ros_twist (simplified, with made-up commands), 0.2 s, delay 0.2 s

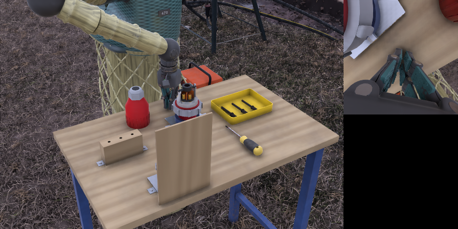R 493 -167 26, 0 1 -100, -86 -51 0, 7. Base. Camera 1723 -943 913, -71 45 -54, 55 84 -2

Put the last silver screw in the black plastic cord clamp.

twist: {linear: {x: -0.002, y: 0.002, z: 0.079}, angular: {x: 0.00, y: 0.00, z: 0.00}}
gripper: {position: 0.000}
cmd_vel: {linear: {x: 0.000, y: 0.000}, angular: {z: 0.00}}
